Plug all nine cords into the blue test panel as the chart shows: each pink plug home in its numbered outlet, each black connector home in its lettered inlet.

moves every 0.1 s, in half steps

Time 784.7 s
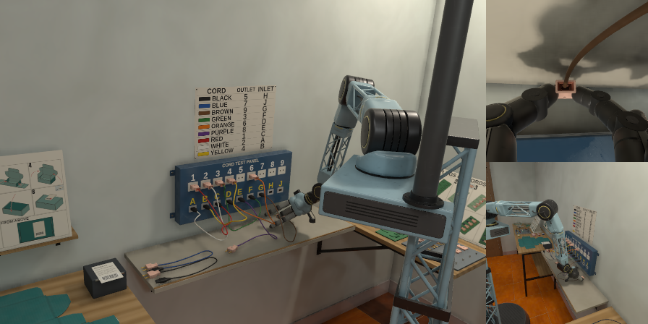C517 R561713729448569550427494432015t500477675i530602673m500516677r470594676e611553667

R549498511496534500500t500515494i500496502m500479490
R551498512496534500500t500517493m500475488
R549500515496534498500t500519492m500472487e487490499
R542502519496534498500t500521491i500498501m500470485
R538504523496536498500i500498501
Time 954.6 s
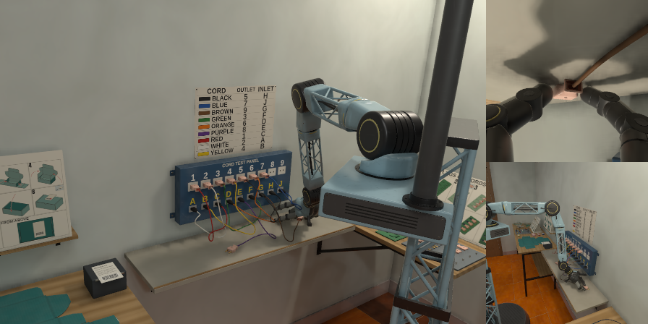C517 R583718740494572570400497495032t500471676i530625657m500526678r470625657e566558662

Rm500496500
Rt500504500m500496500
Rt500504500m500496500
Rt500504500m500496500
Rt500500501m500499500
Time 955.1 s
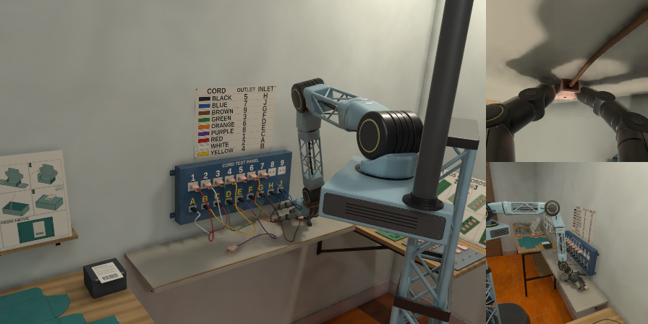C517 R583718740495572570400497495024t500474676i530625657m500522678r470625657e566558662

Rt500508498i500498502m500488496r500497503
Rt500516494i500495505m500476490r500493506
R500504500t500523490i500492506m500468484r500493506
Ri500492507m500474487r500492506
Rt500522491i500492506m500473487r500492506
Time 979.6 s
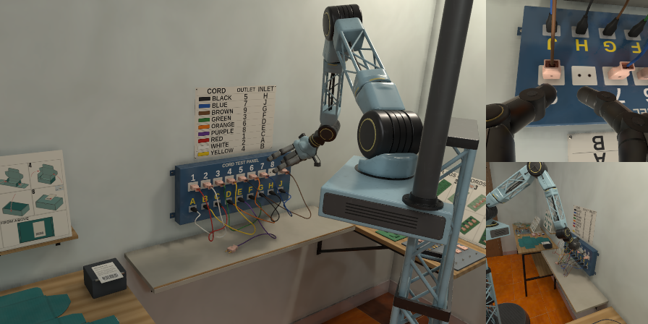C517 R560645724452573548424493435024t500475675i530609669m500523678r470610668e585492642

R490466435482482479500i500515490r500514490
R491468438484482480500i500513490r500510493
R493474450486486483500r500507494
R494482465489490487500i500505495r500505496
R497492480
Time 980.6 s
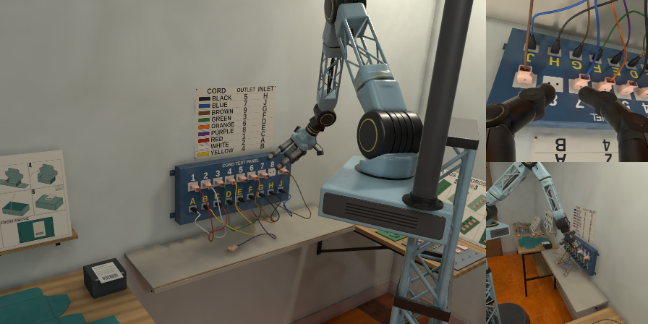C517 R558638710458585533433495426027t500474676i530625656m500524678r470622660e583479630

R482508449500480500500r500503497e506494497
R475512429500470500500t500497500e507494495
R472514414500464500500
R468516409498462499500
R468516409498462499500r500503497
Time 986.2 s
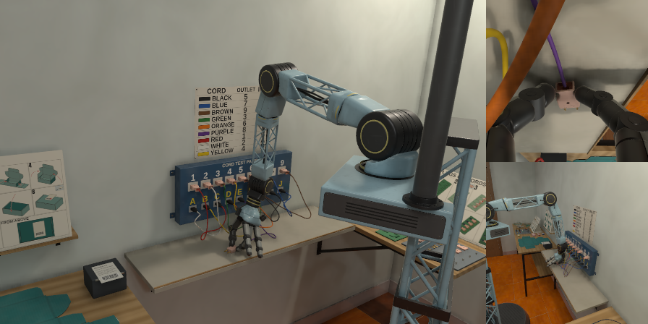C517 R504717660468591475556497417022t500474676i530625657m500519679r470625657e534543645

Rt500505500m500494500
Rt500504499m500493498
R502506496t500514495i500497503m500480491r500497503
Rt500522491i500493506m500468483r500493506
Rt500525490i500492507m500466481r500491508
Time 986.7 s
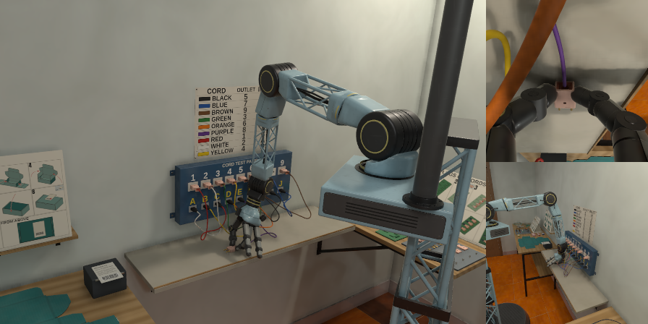C517 R504718660468591475556497417015t500476675i530621661m500515677r470621661e534543645

Ri500492506r500492507
Rt500523491i500492506r500492506
Ri500492506r500492506
Ri500492505r500494504
Ri500492505r500495504
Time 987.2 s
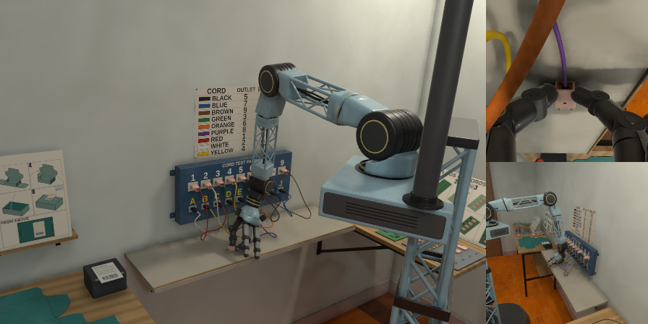C517 R504718660468591475556497417014t500477675i530608670m500515677r470609669e534543644

R505502496
R509494487i500494503
R513482480e514476503
R517474477t500520492i500494503m500470485r500502499e519468503
R520472477t500515495i500493503m500477490r500501499
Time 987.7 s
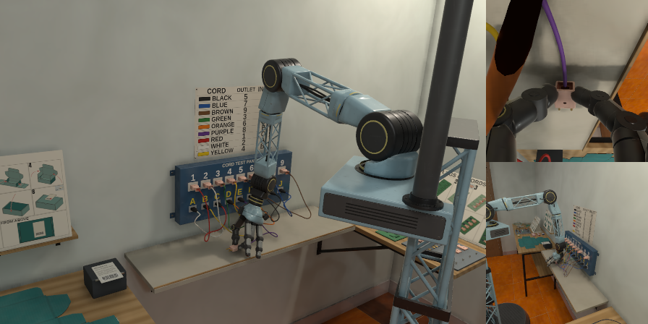C517 R507714656468591475556497417014t500477675i530601673m500515678r470605672e537539645

R515474476t500510497i500493503m500484494
R512478482r500501499
R509488489i500497501r500498501
Rr500497502
hold
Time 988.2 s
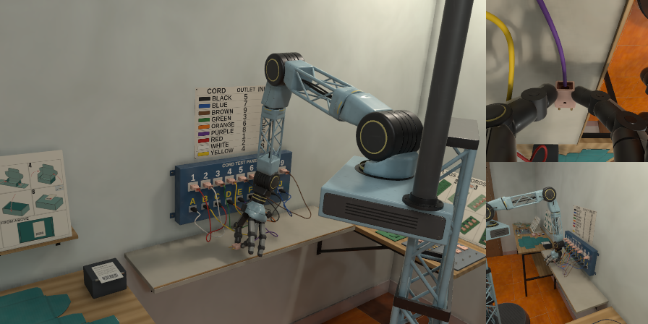C517 R509710652468591475556497417016t500477676i530594676m500515678r470604672e539533645

hold
hold
R518498485502504501500i500501500r500501499
R535496469502508501500
R551492457503514504500t500512496m500482492r500501499
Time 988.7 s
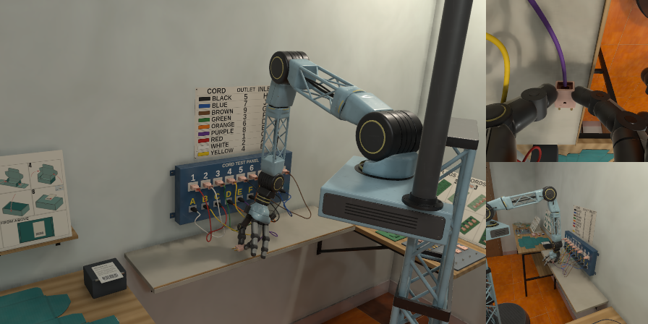C517 R514710648467591477553498415016t500477676i530595676m500515678r470604673e543532647

R558490452503516504500t500511496m500483493r500498501
R563488457501520503500t500512496m500482492r500497502
R560486467501522503500t500511496m500483493r500496502
R561486477501524503500r500498501e519484503
R564484492499530502500
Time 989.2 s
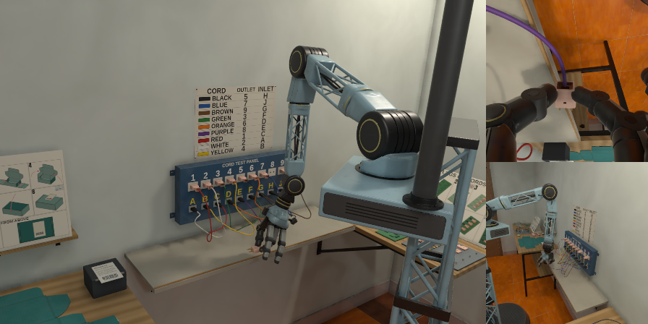C517 R530706639460591486534500406016t500477676i530595676m500515678r470600674e561527654

R565480506500536500500t500512496m500482492r500499500
R565478518500538500500t500514495m500478490
R563478523500538500500t500517494m500475489r500498500
R560478524500536500500t500519493m500472487r500497501
R559476526500536500500t500521491m500469484r500496501
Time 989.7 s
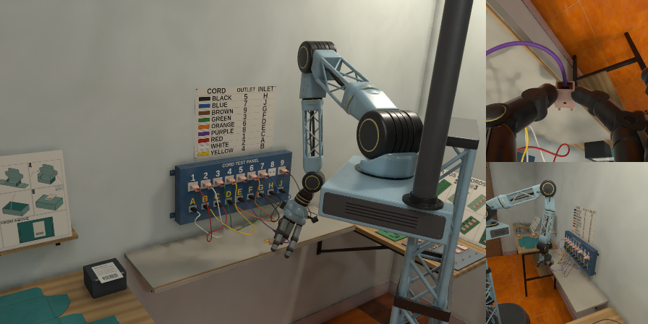C517 R547700644458591501499500400015t500477676i530595676m500515678r470597675e568522655

R556474527500536500500t500523491m500466482
R553470527500538500500r500498501e541472500
R549464532500538500500e544464495
R547458535500536500500e538456489
R542450539500536500500e536448484
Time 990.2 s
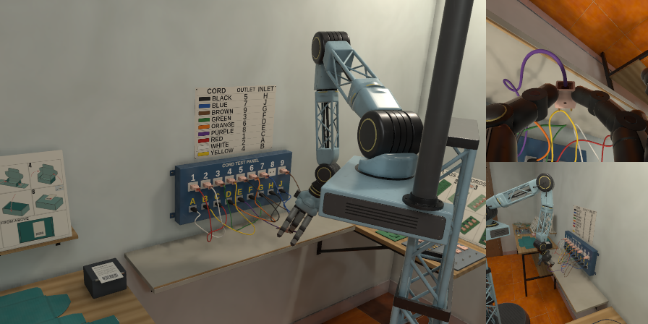C517 R561690653461591515465500406014t500478675i530595676m500515678r470595676e579513654

R534444542500536500500e536440476
R527438542500534500500e531434469
R520434546500532500500e525432463
R513432546501528498500e522430460
R508434548501526498500
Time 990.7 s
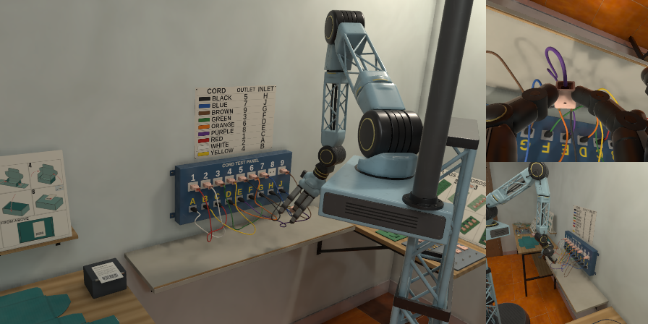C517 R567673666467591526438501421014t500478676i530595676m500515678r470595676e588496645

R506434551500526500500t500520492m500468484r500499500
R500436553500524500500t500521491m500467483
R496438557500520500500t500522491m500466482
R489442560500518500500r500501500
R487448564500516500500t500520492m500469484
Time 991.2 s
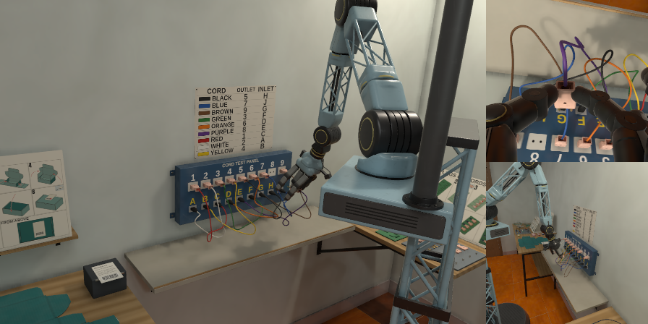C517 R567656681473591532424500435014t500478675i530595676m500515678r470594676e593481634

R482450565500514500500t500515494i500498501m500475488r500499501
R481452567500512500500t500513496m500479491
R480462569500510500500t500510497i500499500m500483493
R479480575501508498500
R476498576501506498500i500501499r500501499
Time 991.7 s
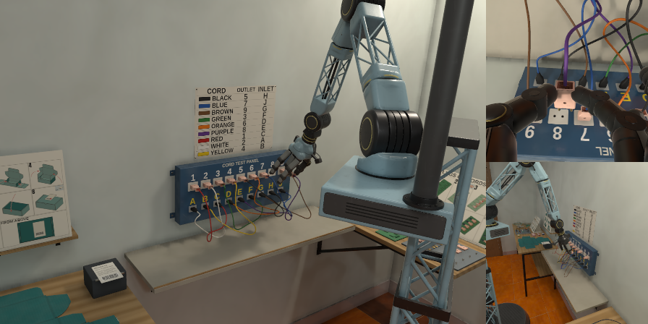C517 R561647701477591535418501443015t500477676i530593677m500515678r470593677e598478632

R473518570
R475528562t500512495m500482492
R473530553i500501500
R473528545t500515495m500479491
R476522535t500517494m500475489
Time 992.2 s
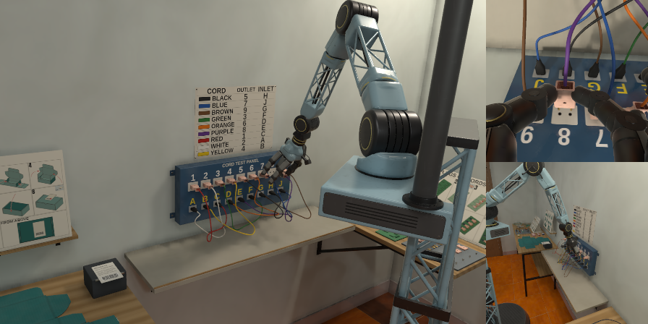C517 R554655716478591535417501444015t500477676i530595676m500515678r470594676e597489641

R485514524t500519493m500472487
R492506510t500518493m500473487
Rt500515494i500499500m500476489r500499501
Rt500510496i500498501m500484493
Ri500499500
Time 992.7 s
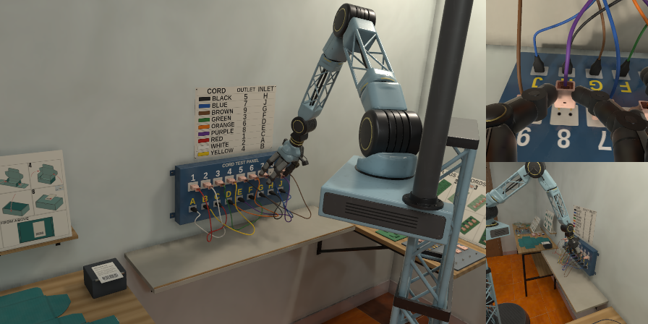C517 R553656718478591535417501444015t500477676i530593677m500515678r470593677e595492643

hold
Ri500501500r500501500
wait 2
R497500505
R494500511499498497500
R493500512499496497500
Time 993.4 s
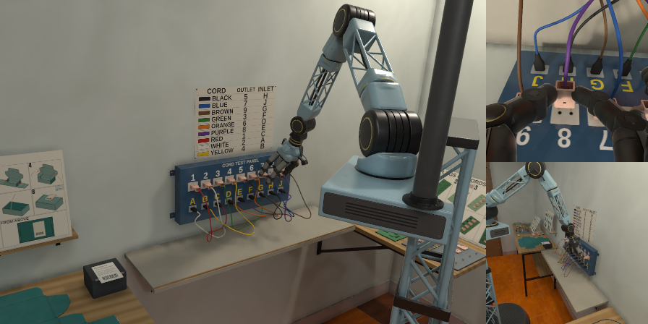C517 R552656719478591535418502443015t500477676i530594677m500515678r470595677e595492644

R491500511499496497500
R492500510
R493500508
R494500506
R496500507
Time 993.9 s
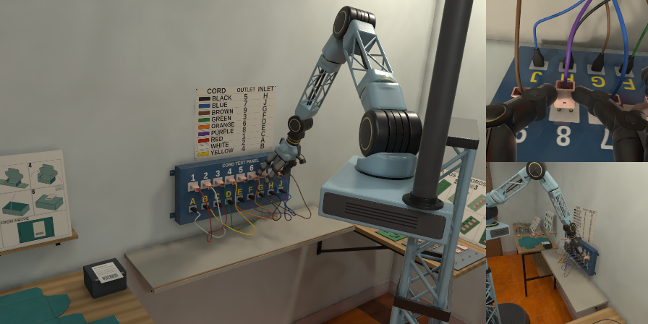C517 R550656722479592534419503442015t500477676i530594677m500515678r470595677e596494645

R495500509
R493500508
R495498504
hold
Rt500513495m500480491r500500499
R499500502t500515494m500477489
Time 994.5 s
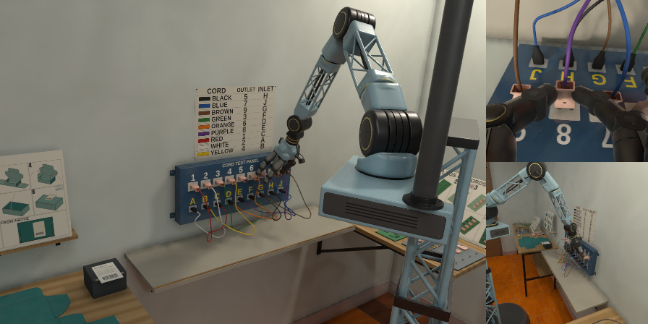C517 R550656723479592534419503442015t500477676i530594677m500516678r470595677e596495645

Rt500517493m500474487
Rt500519492m500470485
Rt500522491m500466482
R496500507
R491500511
R490500515
R490502515
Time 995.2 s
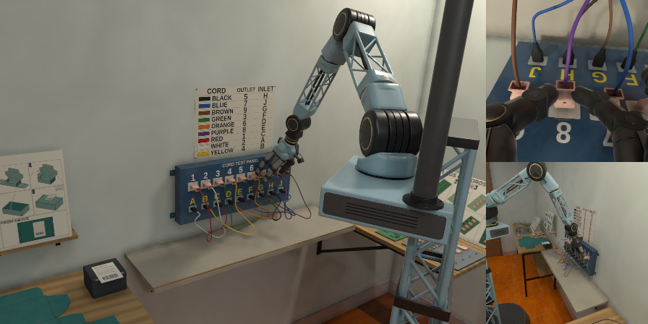C517 R548656724479592534419503442014t500478675i530594677m500515678r470594676e596496646

R491502516
R490502518
R490502518
hold
R497502510
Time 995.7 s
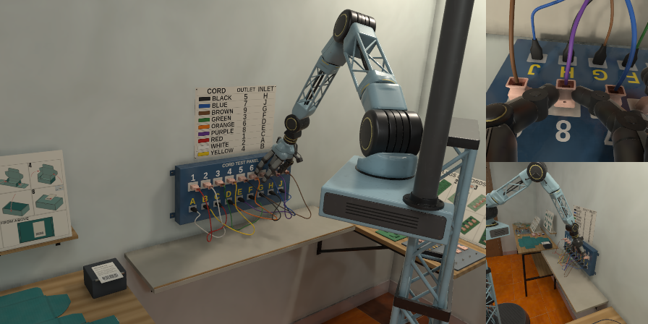C517 R547656726479592533419503441013t500479675i530594677m500515678r470594676e597497647

R499500506
hold
hold
R499500506500494500500
R499500506500490500500
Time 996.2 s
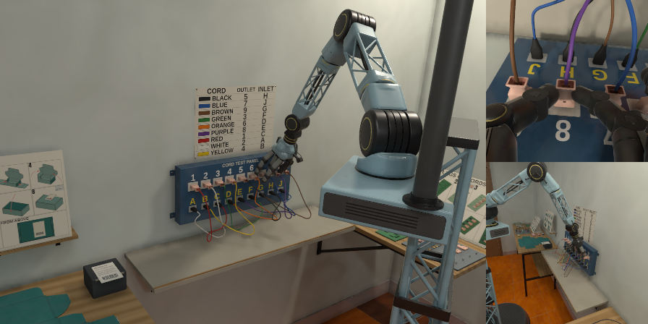C517 R547656726478592533420503440013t500479675i530594677m500515678r470594676e598497647

R498502508502492501500
R494502511
R492502514
R490502518
hold
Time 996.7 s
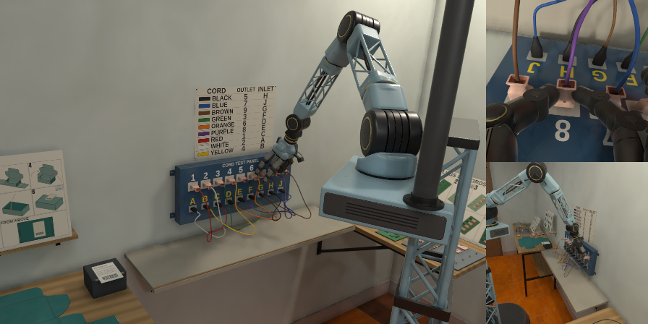C517 R547656726477592532422503437013t500479675i530594677m500516678r470594676e601498648

hold
R493502512
R494502511
R495502509
hold
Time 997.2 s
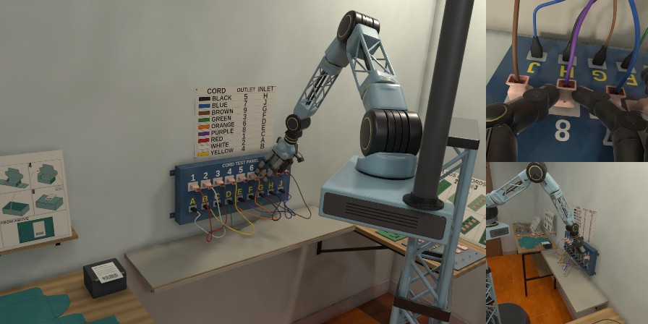C517 R547656726477592533422503437013t500479675i530594677m500516678r470594676e601498648

hold
R495500504
R496502500
hold
R494500503
R492502507
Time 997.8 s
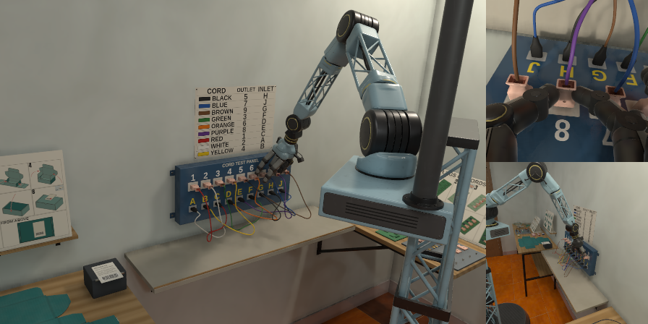C517 R547656726477592533422503437013t500479675i530594677m500515678r470594676e600497647

R490502510
R488500514
R486502517
hold
hold
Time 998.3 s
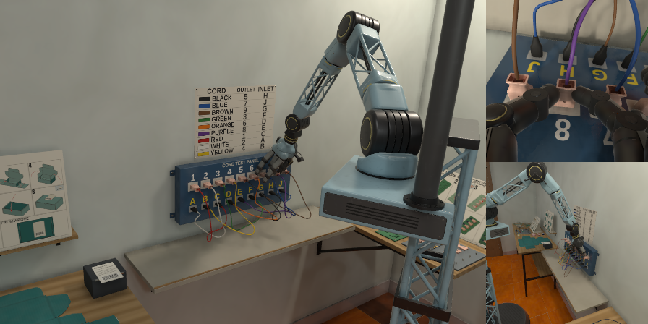C517 R547656726478592532422503437013t500479675i530594677m500516678r470594676e600498648

R490502510
R492502507
hold
R492502507
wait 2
R495500504t500511496m500482492
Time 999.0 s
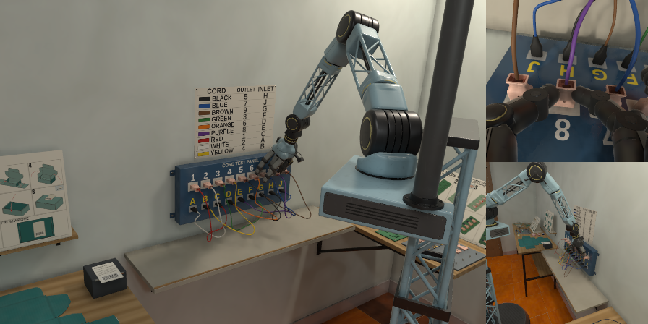C517 R547656726477592533422503437013t500479675i530594677m500515678r470594676e600498648

R499500502t500501500m500499500r500501500
Rt500499500m500501500r500499500
Rr500499500
Rt500499500r500499500
R498498499t500499500i500502499m500500499r500503499
R503478495t500495500m500503500
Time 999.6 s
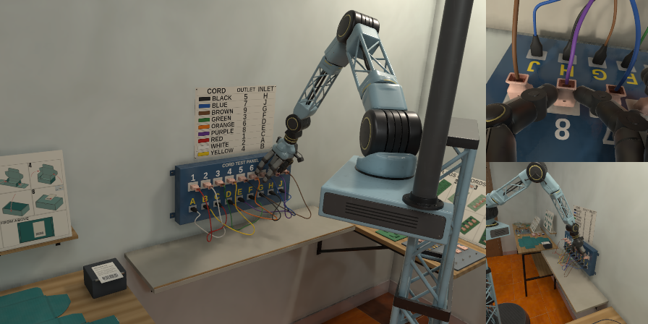C517 R547656726477592533422503437018t500477675i530595677m500518678r470593676e600497647

R506456485t500498500m500501500
R509444464501500503500t500495500i500509495m500506500r500509496
R507444447505502507500t500492500i500517490m500509500r500519490
R503448433507502508500t500489501i500522486m500512500r500520488
R501452423509502509500t500487501i500519488m500513500r500517488
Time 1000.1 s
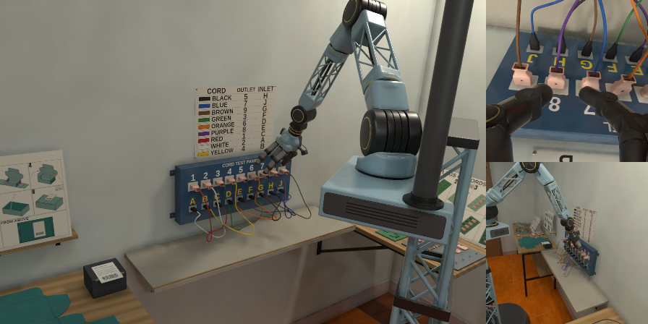C517 R549644718474590536422502438031t500471675i530606670m500525678r470608670e601483637

R502452421509502509500t500487501i500512491m500513500r500512490
R502454421509502509500t500487500i500507494m500512500r500509493e473440433
R502454421509502509500t500487500i500504496m500512500e479446434
R503456424510502508500t500487500i500503497m500512500r500503498e483450436
R502464439508500507500m500509500e488462448
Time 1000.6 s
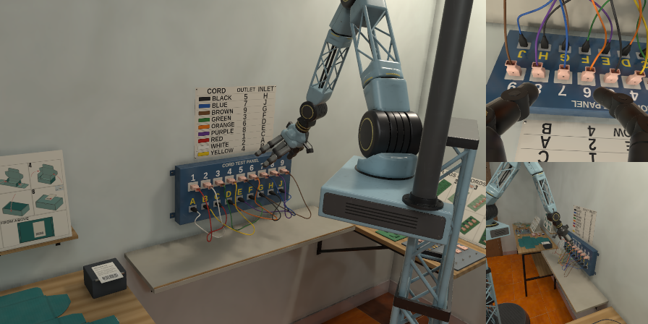C517 R549629695467583545420501440070t500451676i530623658m500545678r470624657e593467618

R502476455504500505500t500495500m500506500e494474465
R499488477501500503500t500499500i500501500
hold
R500502500500500500500
hold
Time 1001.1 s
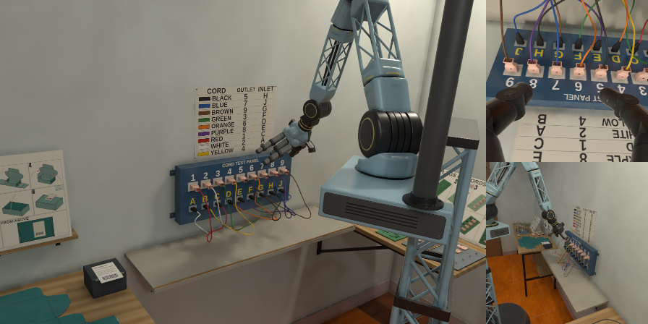C517 R549626689465581547420500440080t500447676i530625656m500550678r470625657e592463613

hold
hold
hold
hold
hold
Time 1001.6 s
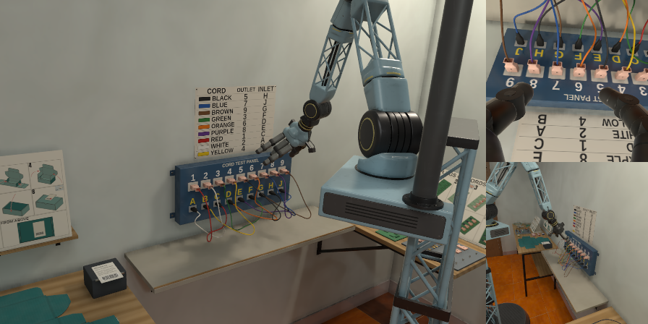C517 R549626689465581547420500440080t500447676i530625657m500550678r470625657e592463613

hold
hold
hold
hold
hold
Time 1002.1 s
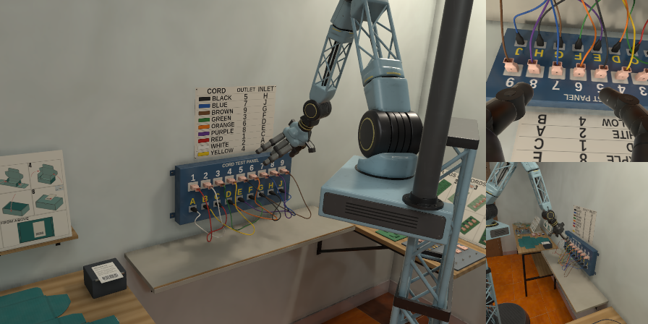C517 R549626689465581547420500440080t500447676i530625657m500550678r470625657e592463613

done
